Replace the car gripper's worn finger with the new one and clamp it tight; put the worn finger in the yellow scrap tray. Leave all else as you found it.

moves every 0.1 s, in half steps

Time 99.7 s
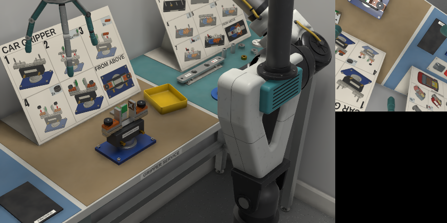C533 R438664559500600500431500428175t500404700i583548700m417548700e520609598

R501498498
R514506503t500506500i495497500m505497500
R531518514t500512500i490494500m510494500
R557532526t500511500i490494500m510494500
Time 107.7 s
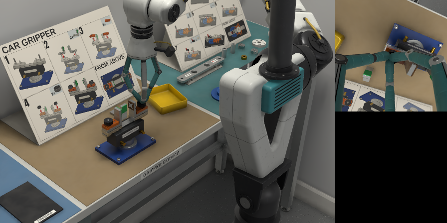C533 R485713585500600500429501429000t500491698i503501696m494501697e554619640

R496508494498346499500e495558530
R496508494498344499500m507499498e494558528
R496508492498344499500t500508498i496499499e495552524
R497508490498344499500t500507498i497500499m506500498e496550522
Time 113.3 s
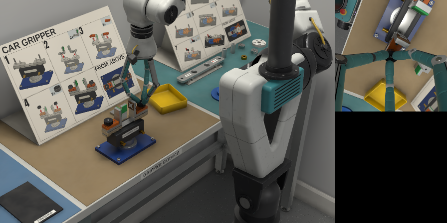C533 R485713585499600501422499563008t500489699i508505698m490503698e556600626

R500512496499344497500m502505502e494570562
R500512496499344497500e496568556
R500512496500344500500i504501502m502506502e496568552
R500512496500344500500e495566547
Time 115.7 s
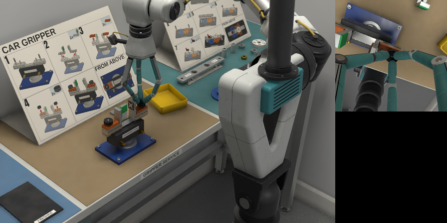C533 R484713584500600501578500563009t500489699i508507699m492508699e549641648

Rm493502503
R503512499
R503502497m493502503
R501494496500506500500i506500503m493502503
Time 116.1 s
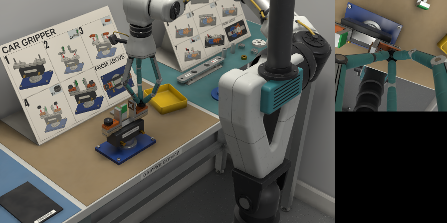C533 R485712584500600500578500563009t500489699i509506700m491507700e550641648

R501492496500548500500i506500502
R501494498500596500500m496500501e510478497
R501496498500634500500i502500500m503498498
R501496498500648500500i497500498m505497497e515460493
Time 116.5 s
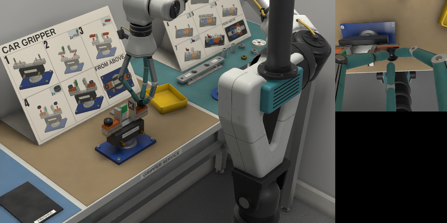C533 R485712584500600500599500514014t500489699i514506701m487507701e551638648

R501496498500652500500i496500498
R499498497500652500500e513456488
R499498497500654500500m501500500
R499498497500654500500e510456485
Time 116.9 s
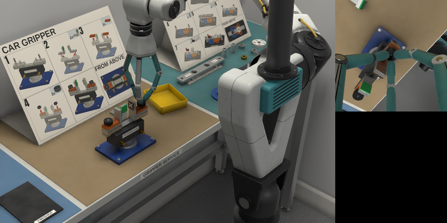C533 R485712584500600500573500431010t500489699i510506700m490506699e552630645

R501498496500654500500
R501498498500652500500e510454480
R501500498500652500500
R499498497500654500500e511452476
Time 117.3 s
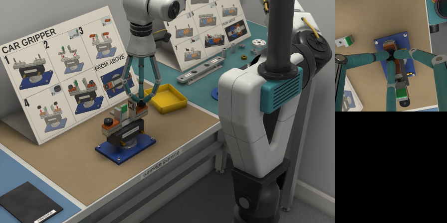C533 R485712585500600500492500400010t500489699i510506700m490506699e554622642

R500498496500654500500
R500498496500654500500e511448472
R501498496500652500500
R501498498500652500500e511446466
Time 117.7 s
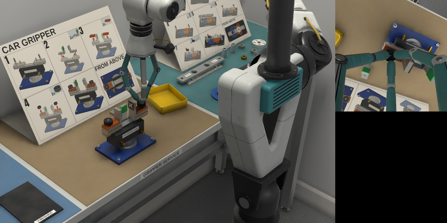C533 R485711584500600500417500444010t500489699i510506700m490506699e555614637

R501498498500652500500
R499498497500654500500e508444456
R499498497500654500500e508442452
R501498498500654500500
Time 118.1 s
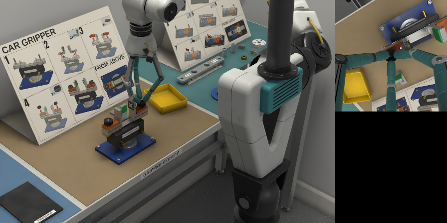C533 R485712584500600500402500519010t500489699i510506700m490506699e556604630

R501498498500652500500e505440440
R499498497500652500500
R499498497500654500500
R500498496500654500500e501458447
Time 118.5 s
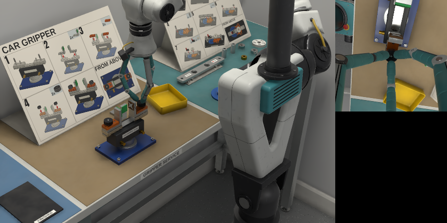C533 R485712584500600500464500593010t500489699i510506700m490506699e557594619

R501498498502654501500e501474464
R501500498502644501500
R501510498500602500500
R501518498500546500500
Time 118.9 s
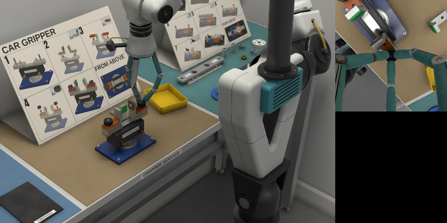C533 R485712584500600500538500593010t500489699i510506700m490506699e556589612

R501518496500468500500
R501514496500406500500
R501512498500366500500i500499501
R501512498500350500500e499568583
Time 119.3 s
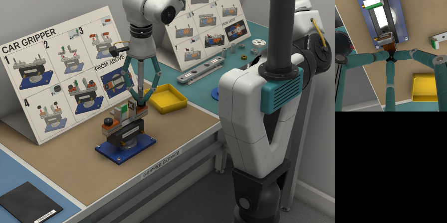C533 R485713585499600500489500599009t500489699i509506699m490504698e556594618

R501512498501346498500e495568575
R501512496501344498500m502502502e494568568
R501512496499344497500m502503502e493568564
R501512496499344497500i501499502e495568560
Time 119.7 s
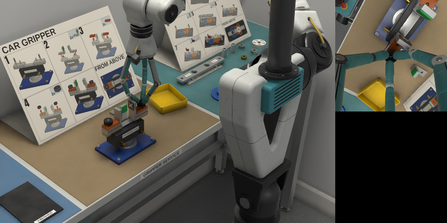C533 R485713585499600500416499554009t500489699i509506699m490503699e556604629

R501512496499344497500m502504502e493568553
R500512496501344498500i501499502m502505502e494566549
R500512496501344498500e494564545
R501514496499344497500t500501500i502500501m502506501e493562540
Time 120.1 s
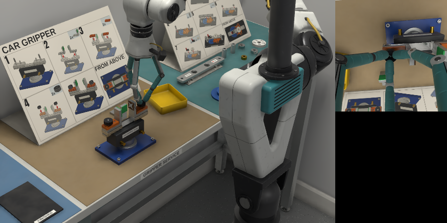C533 R485712585499600500402499478009t500488699i509504699m490502699e555613637

R501514496499344497500m502507501e495560537
R501514498499344497500m502508501e494560534
R500512496500344500500e493558529
R500512496500344500500e494556528
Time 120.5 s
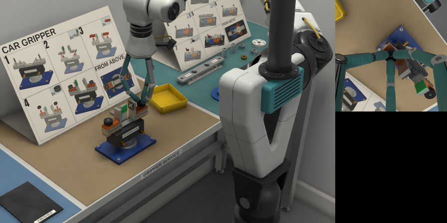C533 R485712585500600500466500406008t500488700i510504699m492504699e553622642

R500512496500342500500m501508501e493556525
R500512496501342498500t500502500i502501502m499506502e492554522
R500512496500344500500i502502502e496552522
R500512496500344500500m497505502e497550520
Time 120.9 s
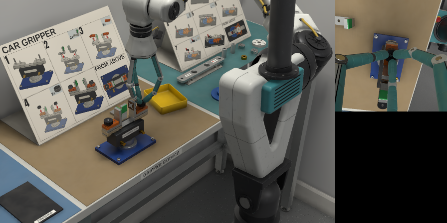C533 R485712585500600500543500410009t500488700i510505699m494507699e552629645

R501512496500344500500i501502502e499552521
R501512496500344500500t500503500m496504502e497550518
R501512496500344500500t500502499m495504502e496548516
R501512496500344500500t500502499e496548516
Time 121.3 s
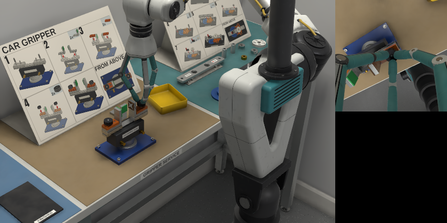C533 R485712585500600500599500488009t500489700i509507699m493507699e551636647

R501512496500344500500i501500502m494503502e498550516
R501514496500352500500e499548515
R501514496500392500500i502499502m494502502
Ri502498502m494502502
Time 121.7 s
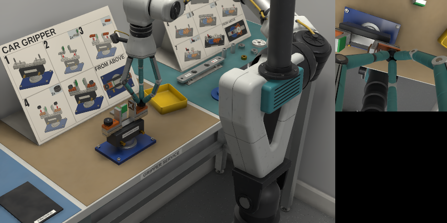C533 R485712585500600500583500556009t500490699i508507699m492507699e549642648

Rm493501503
Ri503497502
hold
Rt500501500i504496502
R500508496m492500502
R500496496
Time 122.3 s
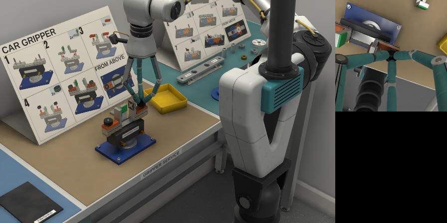C533 R485712585500600501578500563009t500489700i508507700m492507699e549642648

R500492496498524499500m492500502
R500492496500572500500t500499500i504496501
R501494498500618500500m504499499e512470496
R501496498500642500500i498501498m506499498
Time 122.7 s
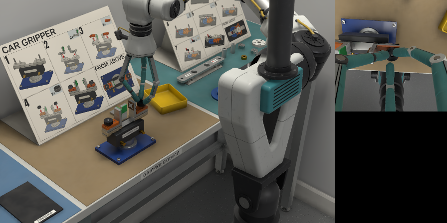C533 R485712584500600500594500535014t500489700i512503701m485506701e550640648

R501496498500650500500i497502498e517458494
R501498498500652500500i498502499
R501498498500654500500e513456488
R500498496500654500500
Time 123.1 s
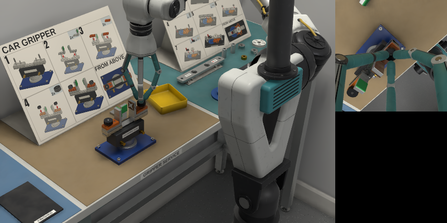C533 R485711585500600500586500449009t500489700i509505699m490506699e552633646

R499498497500654500500e512456485
R499498497500654500500
R501498498500654500500e511456483
R501498496500652500500
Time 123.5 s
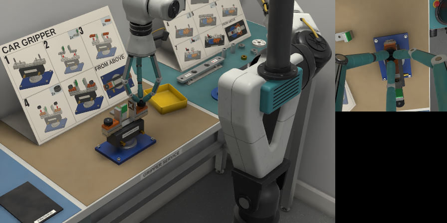C533 R485711585500600500514500401009t500489700i509505699m490506699e553625643

R501498496500652500500e512452479
R501500496500652500500
R499500497500654500500e509450471
R499498497500654500500
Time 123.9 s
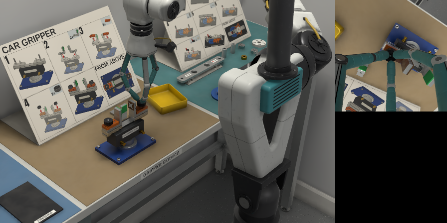C533 R485711584500600500431500427009t500489700i509505699m490506699e555617639

R499498497500654500500e509446465
R501498498500652500500
R501498498500652500500e509444459
R501498498500652500500
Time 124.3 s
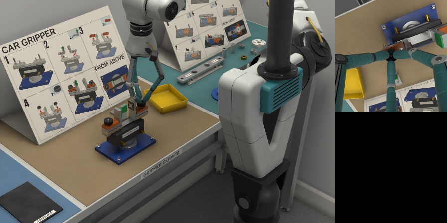C533 R485711585500600500402500519009t500489700i509505699m490506699e556607633

R499498497500654500500e507440447
R500498496500654500500
R499498497500654500500e504438433
R499498497500652500500
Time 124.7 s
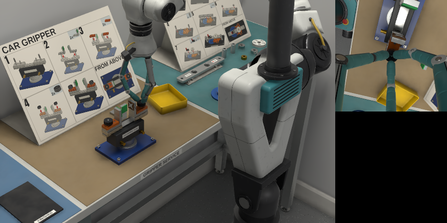C533 R485711584500600500454500589009t500489700i509505699m490506699e557597623

R501498498502652501500e503454441
R501498496502652501500
R501504498500626500500
R499514497500580500500
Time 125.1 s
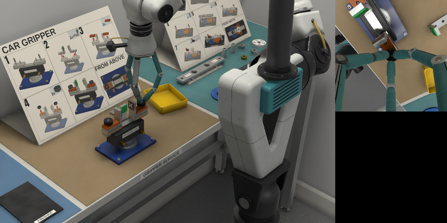C533 R485712584500600500534500594009t500489700i509505699m490506699e557589612

R499518497500508500500
R501514498500436500500
R501512498500382500500e499552577
R501512498500354500500i501500501e498564585
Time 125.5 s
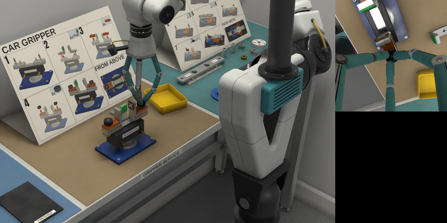C533 R485712584500600500511500599009t500489700i508506699m489504699e556592616

R501512498500346500500m502501501e498566580
R501512496500344500500i502500502m502502502e497570576
R501512498500344500500m502503502e496570569
R499512497501344498500e494568562
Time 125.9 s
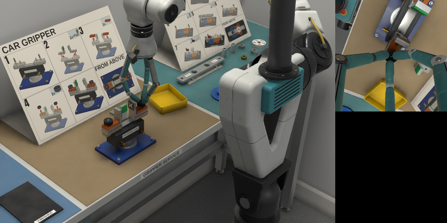C533 R485712585499600500430499571008t500489700i508505699m490503699e556602628

R500512496501344498500i503501502m502504502e493568557
R500512496499344497500e493568553
R500512496499344497500m503505502e494566549
R500512496499344497500m503506502e495562543
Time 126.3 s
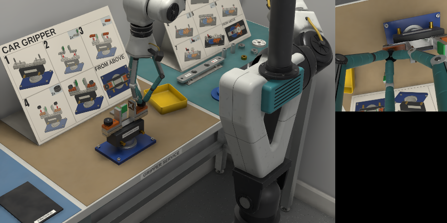C533 R485712585499600500401499490008t500488700i508504699m490503699e555612636

R500512496501344498500i503502502m503507502e493564540
R500512494501344498500i503503502e493562536
R500512494499344497500m502508502e494560534
R502514494499344497500t500502499m502509501e495558530
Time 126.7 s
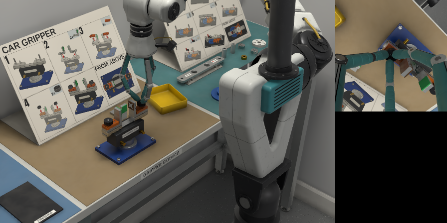C533 R485712585499600500446500416008t500488700i509504699m491502699e554621641

R502514494499342497500i503504502e492558527
R502514494501342498500m501510501e496554526
R501512496501344498500i503504502e494550521
R502512494500344500500t500502500m499508502e498552523
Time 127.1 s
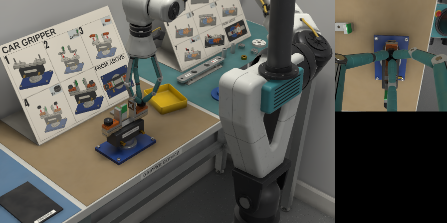C533 R484712585500600500543500410008t500489699i509505699m493506699e552628644

R501512496500344500500t500502500i503504503m498507502e499550521
R501512496500344500500m497506502e497554520
R501512496500344500500m496506502e496552518
R501512496501344498500m496505502e496548516
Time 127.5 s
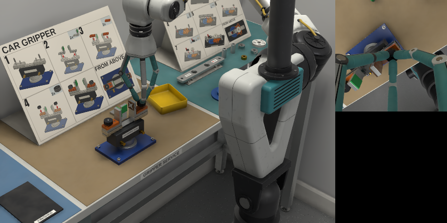C533 R484712585500600500594500466008t500490700i510506699m494508699e551635647

R503512497500344500500m495504503e498548516
R503512497500344500500t500499500
R503512497500370500500m494503502e500544513
R503512499500418500500e503528510
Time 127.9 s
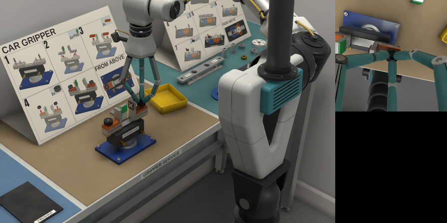C533 R484712585500600500583500556009t500489700i508507699m492507699e550642648

R501514496500462500500
Ri505500503m494503503
hold
Rm493502503
R501512498i506499503
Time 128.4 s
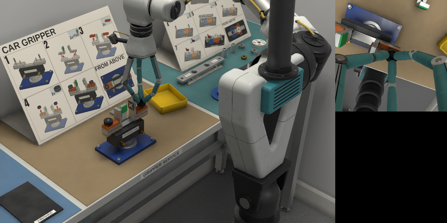C533 R485712584499600500578500563009t500489700i508507699m492507699e549642648

R501502498
R501492496498506499500i507499502
R501492496500548500500m493502502
R501492498500596500500i506499501m496500501e513476499
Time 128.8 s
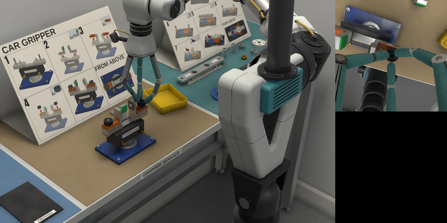C533 R485711584500600500586500552016t500489700i514506701m485508702e550642648

R501496498500634500500i498500499m503498498e513464494
R501496498500648500500i496500498m505497498
R499498497500652500500i496500498e512462492
R499498497500652500500
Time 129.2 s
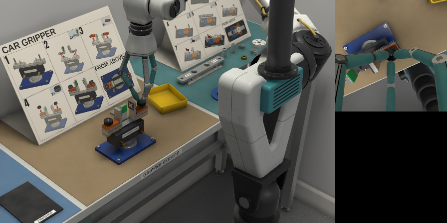C533 R485711585500600500595500470010t500489700i510506699m490505700e551635647

R500498496500654500500i499500500e509458486
R501498496500654500500
R501498498500654500500e513454483
R501498498500652500500
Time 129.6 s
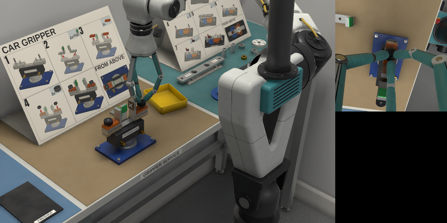C533 R485711585500600500535500407010t500489700i510506699m490505700e553628645

R499498497500652500500e511454481
R500498496500654500500
R501498496500654500500e511452476
R501498498500654500500
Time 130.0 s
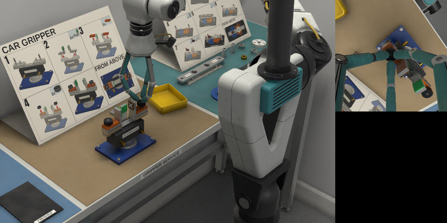C533 R485711584500600500459500409010t500489700i510506699m490505700e554620641

R501498498500652500500e512448473
R499498497500652500500
R499498497500652500500e510444463
R500498496500654500500
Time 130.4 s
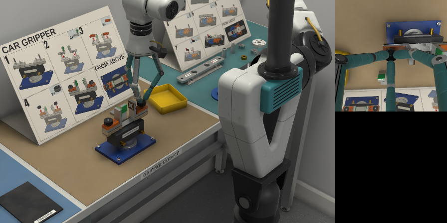C533 R485711584500600500401500486010t500489700i510506699m490505700e555611635

R501498498500654500500e509442454
R501498498500654500500
R501498498500652500500e507440443
R500498496500652500500
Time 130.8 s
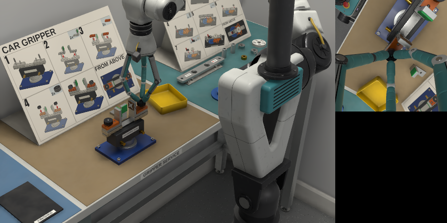C533 R485711585500600500427500568010t500489700i510506699m490505700e556601627

R499498497500652500500e503438429
R499498497502654501500e502446432
R501498498502654501500e501458445
R501500496502646501500
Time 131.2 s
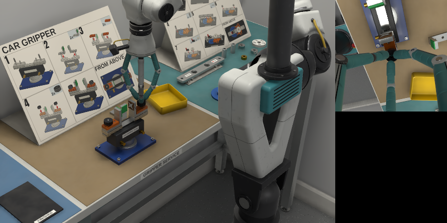C533 R485711584500600500508500600010t500489700i510506699m490505700e557591615

R501510498500602500500
R501518498500546500500
R499518497500468500500
R501512498500406500500m501500500e497540559
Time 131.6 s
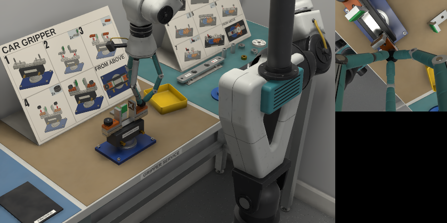C533 R485712584500600500535500594010t500489700i509506699m490505699e556589611

R501512498500366500500e498558578
R499512497500350500500e500564581
R500512496500346500500m502503501e498570580
R499512497500344500500e496570573
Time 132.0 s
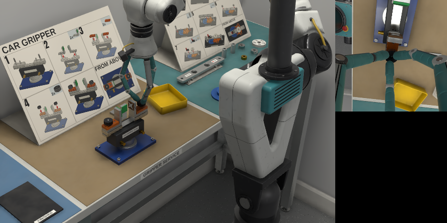C533 R485712585499600501447499585009t500489699i508506699m489503698e556598623

R499512497499344497500i502499502m503504502e496570569
R499512497499342497500e494570562
R500512496499342497500m503505502e494568555
R500512496500344500500e494568551
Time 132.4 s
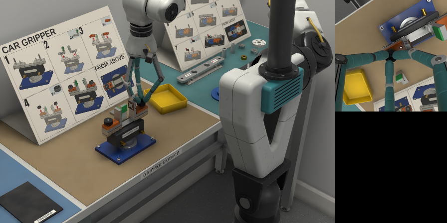C533 R485712585500600500401500511009t500489700i509505699m489503699e555608633

R500512494500344500500i502500502m503507502e492564544
R500512496501344498500e493564542
R500512496499344497500t500501500i503501502m503508502e492562538
R501512496499344497500m503508502e495562537
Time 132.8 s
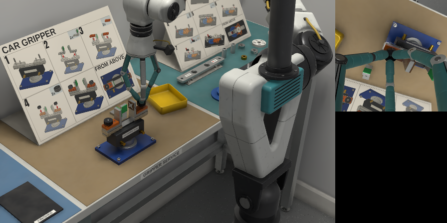C533 R484712585499600500429500430008t500488700i509504699m491503699e554617639

R501512496501344498500i503502502m502509502e494558532
R502514494501344498500t500502499e493558529
R502514494501344498500i502502502m501509502e493554525
R502514494501344498500e492554522
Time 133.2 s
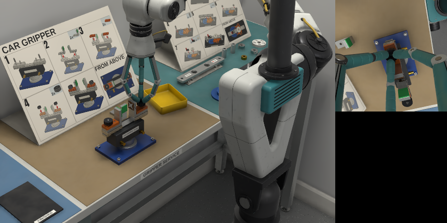C533 R484712585500600500499500400008t500489700i510505699m492504699e553625643

R501514496501344498500m500510502e494550521
R503514497500344500500e493552519
R503514497500344500500i501502502m499510502e495554519
R503514497500344500500m497509502e499554521
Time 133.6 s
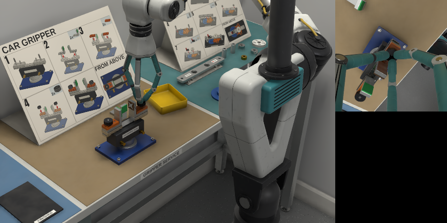C533 R484712584500600500584500446008t500490699i510506699m494506699e551632646

R503514497500342500500t500499501e494554517
R503514497500342500500m496507502e498550516
R503514497500344500500i502500502e499546515
R503514499500352500500i502499502m495506502
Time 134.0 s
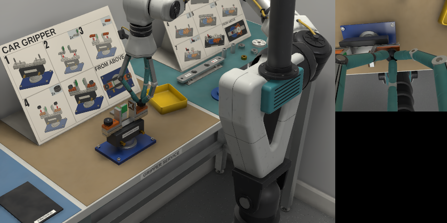C533 R485712584500600500598500522009t500489700i509507699m493507699e550639648

R501514498500394500500
R501514498500442500500m495505502
R501512498500478500500i504498502m495504502
hold
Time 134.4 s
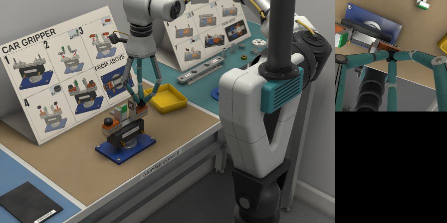C533 R485712584499600500578500562009t500489700i508507699m492508699e550642649

Ri505497502
Rm495503502
R501506496t500495499i511500502m489506502
R501496496t500490500i517503502m483509502
